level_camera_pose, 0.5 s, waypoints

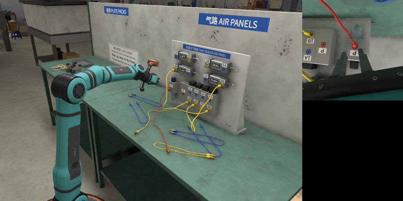R 77 568 1512, 75 55 37, -58 27 77, 28. Base. Camera 1597, 0 41 91, 100 0 0
R519642628575555537442527577028 B500500500

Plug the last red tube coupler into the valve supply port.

R494633586580559495491520598028
